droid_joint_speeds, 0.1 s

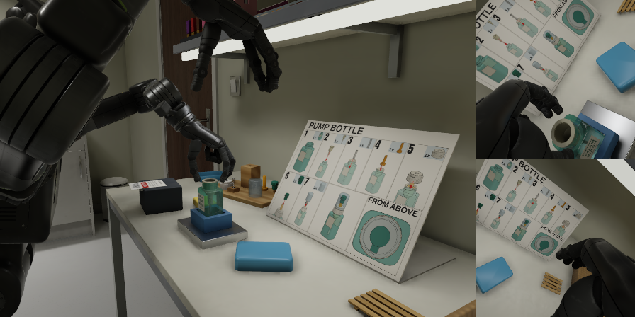R joints 156 68 -92 104 -79 104 -143, 395 -348 360, 0 0 -100, 100 0 0, 96, tips 15 -12 123, 21 106 124, 4 106 125, -13 107 122, -28 104 102. L joints 118 13 -89 109 72 -77 76, 444 -88 145, 2 -2 -100, -91 42 -2, 49, tips 15 -16 124, 24 -77 125, 6 -81 125, -10 -40 61, -22 -40 54. Torso joints 181. Base. Camera 175 -870 347, 39 90 -19, 92 -40 -1

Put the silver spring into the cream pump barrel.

[0.00, 0.00, 0.00, 0.00, 0.00, 0.00, 0.00, 0.00, 0.000, 0.000, 0.000, 0.000, 0.000, 0.000, 0.000, 0.000, 0.000, 0.000, 0.000, 0.000, 0.000, 0.000, 0.000, 0.00, 0.00, 0.00, 0.00, 0.00, 0.00, 0.00, 0.49, 0.000, 0.000, 0.000, 0.000, 0.000, 0.000, 0.000, 0.000, 0.000, 0.000, 0.000, 0.000, -0.001, 0.012, 0.020, 0.000, 0.000, 0.000, 0.00]
